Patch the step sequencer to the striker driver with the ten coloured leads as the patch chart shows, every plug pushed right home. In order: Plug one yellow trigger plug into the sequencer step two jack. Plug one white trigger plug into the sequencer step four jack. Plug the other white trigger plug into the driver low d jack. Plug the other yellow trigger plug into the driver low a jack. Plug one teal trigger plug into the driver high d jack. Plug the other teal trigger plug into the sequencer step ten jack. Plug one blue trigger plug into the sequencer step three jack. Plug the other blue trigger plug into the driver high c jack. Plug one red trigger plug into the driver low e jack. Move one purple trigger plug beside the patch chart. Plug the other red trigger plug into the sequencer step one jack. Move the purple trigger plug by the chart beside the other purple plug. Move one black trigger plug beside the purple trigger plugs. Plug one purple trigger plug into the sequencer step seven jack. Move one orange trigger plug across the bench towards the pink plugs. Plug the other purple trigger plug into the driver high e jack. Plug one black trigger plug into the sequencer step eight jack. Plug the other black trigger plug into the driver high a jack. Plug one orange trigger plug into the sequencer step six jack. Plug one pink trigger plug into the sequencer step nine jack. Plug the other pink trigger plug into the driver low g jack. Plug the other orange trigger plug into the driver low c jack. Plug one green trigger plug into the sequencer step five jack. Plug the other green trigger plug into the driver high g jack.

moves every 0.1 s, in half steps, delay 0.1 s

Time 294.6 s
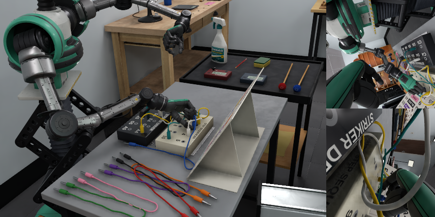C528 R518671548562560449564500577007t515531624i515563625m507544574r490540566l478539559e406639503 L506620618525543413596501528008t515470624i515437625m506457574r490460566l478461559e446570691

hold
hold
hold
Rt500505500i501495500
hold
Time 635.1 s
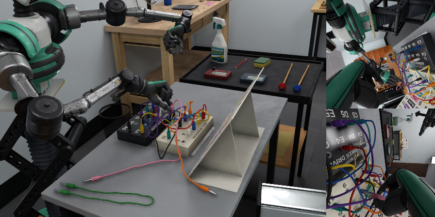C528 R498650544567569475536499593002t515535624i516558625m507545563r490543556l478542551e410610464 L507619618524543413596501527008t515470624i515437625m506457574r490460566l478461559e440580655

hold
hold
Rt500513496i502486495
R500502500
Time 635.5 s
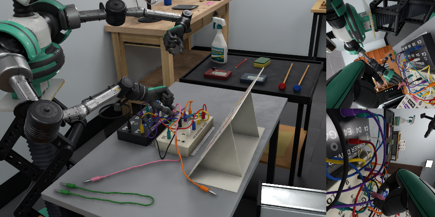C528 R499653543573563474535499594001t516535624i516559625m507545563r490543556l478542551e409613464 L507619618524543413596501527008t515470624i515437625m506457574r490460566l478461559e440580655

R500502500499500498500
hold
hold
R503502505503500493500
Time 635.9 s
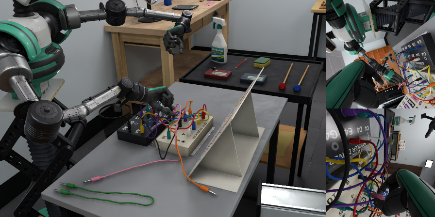C528 R499653543573563474535499594002t516535624i516558625m507545563r490543556l478542551e409613464 L507619618524543413596501527008t515470624i515437625m506457574r490460566l478461559e440580655

R507508507504500485500
R506518505505500487500
R506522501503500491500
R503526498
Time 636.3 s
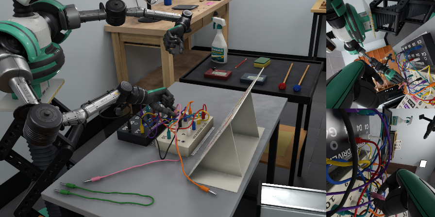C528 R501655545578558475535494594002t515535624i516558625m507545563r490543556l478542551e406618466 L507619618524543413596501527008t515470624i515437625m506457574r490460566l478461559e440580655

R501528497
R498522494
R496514491
R496508491
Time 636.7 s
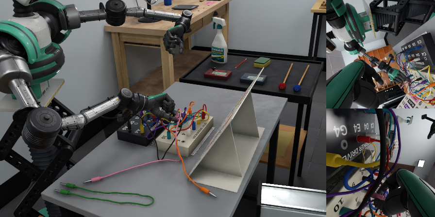C528 R501660544579557475534493594002t515535624i516558625m507545563r490543556l478542551e405619466 L507619618524543413596501527008t515470624i515437625m506457574r490460566l478461559e440580655

hold
hold
hold
hold
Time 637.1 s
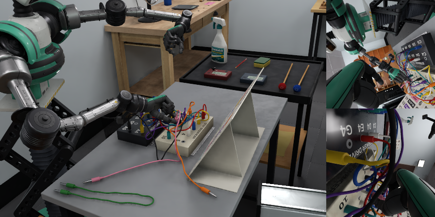C528 R500661543579557475534493594001t515535624i516558625m507545563r490543556l478542551e404620466 L507619618524543413596501527008t515470624i515437625m506457574r490460566l478461559e440580655

R500504500
R500510500
R498512501
R500510500
R500508500
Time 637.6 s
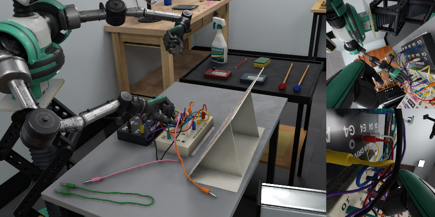C528 R500663543579557475534493594001t515535624i516558625m507545563r490543556l478542551e404620466 L507619618524543413596501527008t515470624i515437625m506457574r490460566l478461559e440580655

R500508500
hold
hold
hold
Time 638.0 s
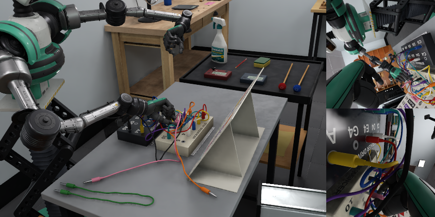C528 R500664543579557475534493594001t515535624i516558625m507545563r490543556l478542551e404621467 L507619618524543413596501527008t515470624i515437625m506457574r490460566l478461559e440580655

R498502501
R494504502
R491506504e500498500
R488504503
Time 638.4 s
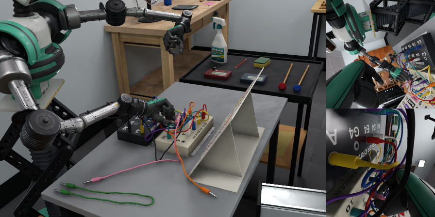C528 R500665543579557475534493594001t515535624i516558625m507545563r490543556l478542551e403621467 L507619618524543413596501527008t515470624i515437625m506457574r490460566l478461559e440580655

R491506504
R494512502
R498512501
R499512498
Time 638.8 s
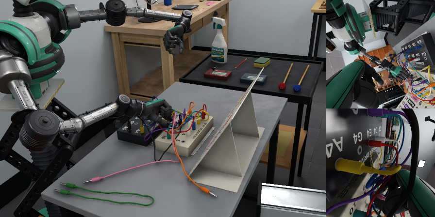C528 R498666544579556475534493594001t514535624i516558625m507545563r490543556l478542551e403622467 L507619618524543413596501527008t515470624i515437625m506457574r490460566l478461559e440580655

R499510498
hold
hold
hold
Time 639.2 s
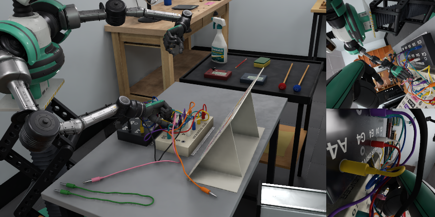C528 R498667544579556475534493594001t513535624i516559625m507545563r490543556l478542551e403622467 L507619618524543413596501527008t515470624i515437625m506457574r490460566l478461559e440580655

R500502500t503511496i502487495r500500501
R500500500t503505499i501494498m500499505r500499502l500500502
Rt502498500i500501500m500499509r500499505l501497505
R500498500t502496500i500504500m500499506r500498505l501497507
R500498500496500505500t502495500i500504500m500500503r500499504
R502496499494500509500t502496501i499504500m500500502l500500504
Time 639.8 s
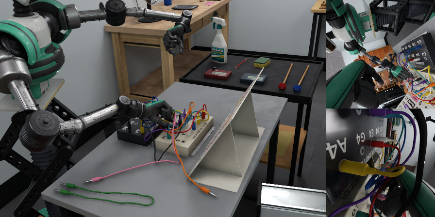C528 R499667544578557475534493594004t514533624i516561625m507544570r490541561l479539557e404622467 L507619618524543413596501527008t515470624i515437625m506457574r490460566l478461559e440580655

R501494497492500510500t502496501i499502500r500500502l500500502
R501494497494500509500t502497501m499500502r500500502
Ri500499500m499500502r500500502
Rt502498501r500500502
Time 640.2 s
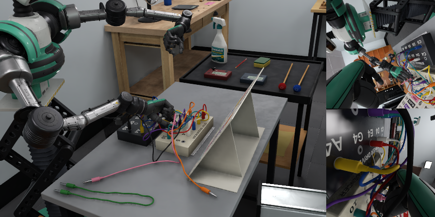C528 R499666544575560473535500594008t514531624i515564625m506544572r490541564l478539559e407619467 L507619618524543413596501527008t515470624i515437625m506457574r490460566l478461559e440580655

Rm500500502
Rr500499501
Rt501502500i500497500r500499501
Rt500505500i500495500
Rt500506500
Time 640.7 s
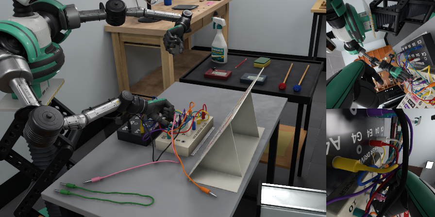C528 R499666544575561473535500594006t515532625i515562626m506543574r490540566l479539559e407619467 L507619618524543413596501527008t515470624i515437625m506457574r490460566l478461559e440580655

Ri501495500
Rt502508497i502490497m500500499
Rt503523491i504475490m500500497r500500498l500501498
Rt505536482i507463480r500500497l501500497
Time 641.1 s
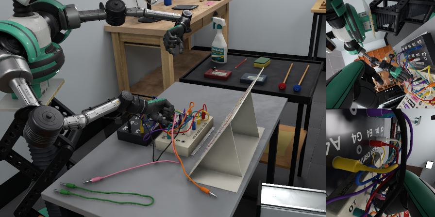C528 R499666544575561473535500594002t514535625i516559626m506544574r490540566l479539559e407619467 L507619618524543413596501527008t515470624i515437625m506457574r490460566l478461559e440580655

Rt505539480i506461477m500500497l501501497
R499502498498500501500m500500497r500500497l501501498
Rm500500497r500500497l501500498
Rm500500497l500500498
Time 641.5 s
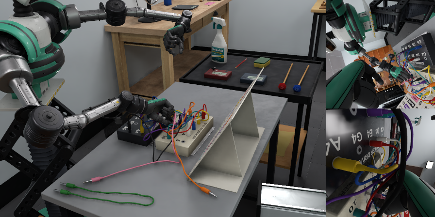C528 R499666544574561473535500594000t514537624i517558626m506544570r490540562l479540556e407619467 L507619618524543413596501527008t515470624i515437625m506457574r490460566l478461559e440580655

Rm500500497r500500497l500500498
hold
Rm500500497r500501497l500501498
R500506500
R499512498m500500497l500501498
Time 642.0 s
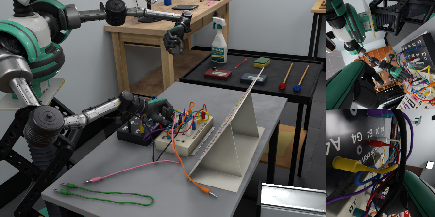C528 R499666544575561473534500594000t513537624i516558626m506544565r490541558l479541553e407619467 L507619618524543413596501527008t515470624i515437625m506457574r490460566l478461559e440580655

R499518498m500501498r499501498
R501522497
R501524497
R501530497m500500499r500502499
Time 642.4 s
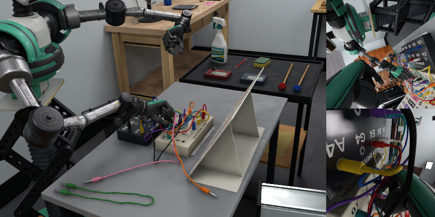C528 R498667544575560473534500594000t512537624i516558626m506545564r490542556l478541551e406620468 L506619618524543413596501527008t515470624i515437625m506457574r490460566l478461559e440580655

R502534496
R502534496
R502532496
hold
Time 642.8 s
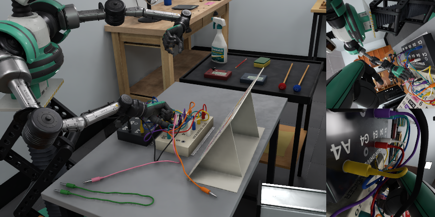C528 R498669544576559473534499594000t507537623i516558626m506545563r490543556l478541551e406621468 L506619618524543413596501527008t515470624i515437625m506457574r490460566l478461559e440580655

hold
hold
R504518495
R501516494
R501518494
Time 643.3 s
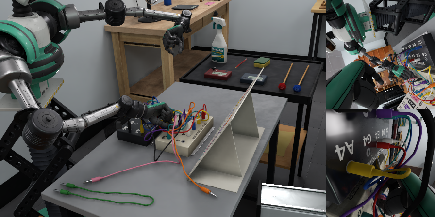C528 R498670544575560473534499594000t508537624i516558626m506545563r490543556l478541551e405621468 L506619618524543413596501527008t515470624i515437625m506457574r490460566l478461559e440580655

R501520494
R501520494
R501520494
R502520496
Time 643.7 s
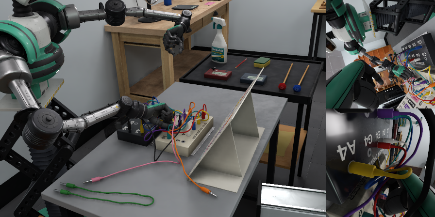C528 R498671544575560473534499594000t508537624i516558626m506545563r490543556l478541551e405621468 L506619618524543413596501527008t515470624i515437625m506457574r490460566l478461559e440580655

hold
hold
hold
hold
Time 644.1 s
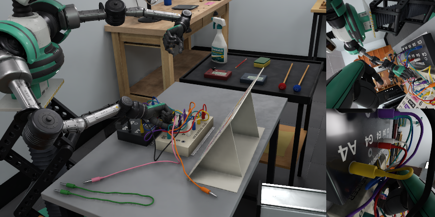C528 R498671544575560473534499594000t508537624i516558626m506545563r490543556l478541551e405622468 L506619618524543413596501527008t515470624i515437625m506457574r490460566l478461559e440580655

R501518494
hold
R501520494
hold
R501520494
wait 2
R501520494
R501522494
hold
R501522494
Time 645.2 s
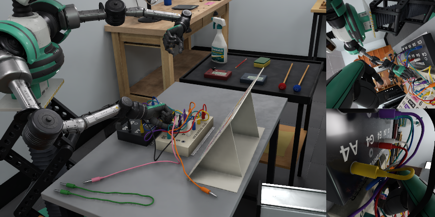C528 R498671544576560473534499594000t508537623i516558626m506545563r490543556l478541551e405622469 L506619618524543413596501527008t515470624i515437625m506457574r490460566l478461559e440580655

hold
hold
hold
R501512497t511534483i507465481m500500501r500500501
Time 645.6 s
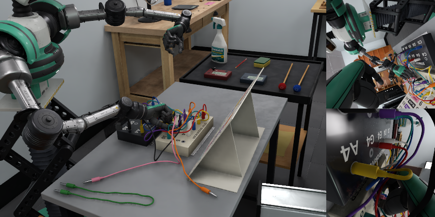C528 R498671544576560473534499594000t507537623i516558626m506545563r490543556l478541551e405622469 L506619618524543413596501527008t515470624i515437625m506457574r490460566l478461559e440580655

R500502500t509519493i503480491m500498503r500500503l501499503
R500500500t507500499i500498498m500499506r500498507
R500500500t507494501i500505500m500499510r500497508l501498507
R494494502t507494501i499506500r500498506l500499505
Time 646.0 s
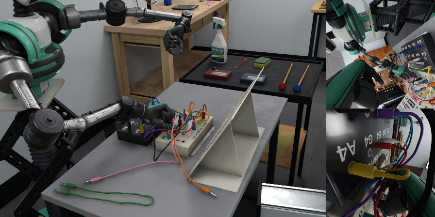C528 R498671544575561473534500594001t509535624i516559625m506543567r490542560l479540554e405621468 L507620618524543413596501527008t515470624i515437625m506457574r490460566l478461559e440580655

R486484505t507494501i499506501r500499503
R477464509i499504500r500500502l500500502
R474446511t504496500i500502500
R476424507501500502500i500499500
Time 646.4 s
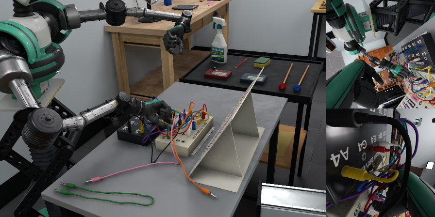C528 R495666546575561473534500594010t516529624i515565625m506543574r490540565l479539559e405620467 L507619618524543413596501527008t515470624i515437625m506457574r490460566l478461559e440580655

R477410499502496506500t499500500i500498500
R475406478504488517500t498502500
R469416458505480528500t497503500
R459440441508476536500
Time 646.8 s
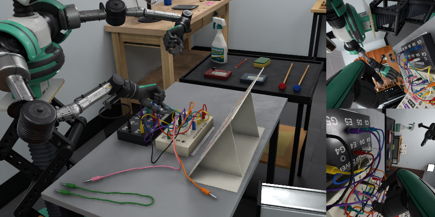C528 R488647542570569479527502596009t516529624i515564625m506543574r490540566l479539560e404606458 L507619618524543413596501527008t515470624i515437625m506457574r490460566l478461559e440580655

R448470431509476538500t499501500
R441498424507476539500
R439514421506478537500
R439522418506478537500
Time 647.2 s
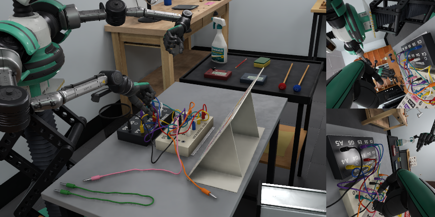C528 R477645530554584492512502599008t515530624i515564625m506543574r490540566l479539560e396594449 L507619618524543413596501527008t515470624i515437625m506457574r490460566l478461559e440580655

R437526419503478537500
R439526421502478538500
R439528421499478537500
R439528421499476537500
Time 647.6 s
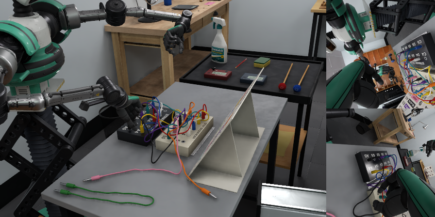C528 R463650514532595500496501600008t515530624i515564625m506543574r490540566l479539560e385588445 L507619618524543413596501527008t515470624i515437625m506457574r490460566l478461559e440580655

R438530424496476537500
R440538427495478532500
R443548430494480531500
R445560434494480526500
